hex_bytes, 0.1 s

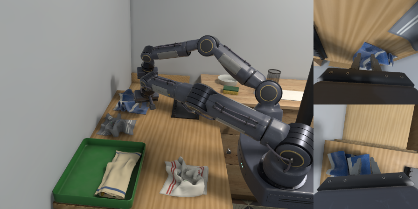R -43 638 1486, -5 93 36, 99 0 13, 27. L -51 656 1275, -14 81 57, -97 0 -24, 28. Base. Camera 706, 1 46 89, 100 -2 0

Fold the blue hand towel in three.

7F17FA861800800800C1480D80C83B800800800BE0800800800
